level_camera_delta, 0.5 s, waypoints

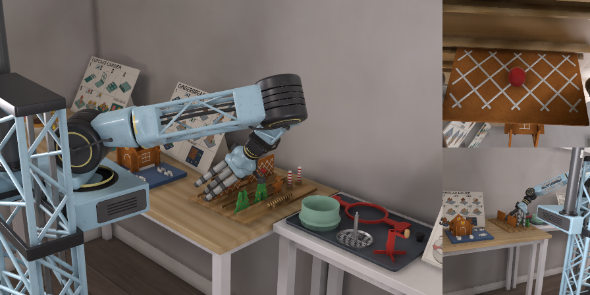R 23 842 1897, -44 79 43, -70 0 -71, 152, tips 0 -90 176, 30 124 157, 0 89 178, -30 123 158. Camera 908, 0 35 94, 100 -1 0

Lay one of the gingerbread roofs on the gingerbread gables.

R500500500500500500484t500509500i500500500m500492500r500501499
